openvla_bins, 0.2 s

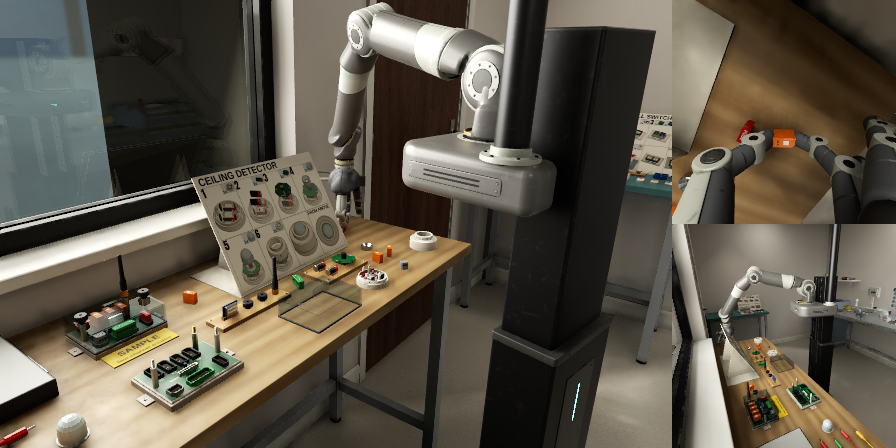R 27 -10 1628, 0 93 36, 20 -36 91, 22, tips 0 -24 175, 30 108 170, 0 21 177, -30 106 171. Base. Camera 550, 1 -95 -32

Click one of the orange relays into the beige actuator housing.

128 110 122 130 126 128 12 128 128 128 128 126 130 128 128 128 128 127 128 128 128 128
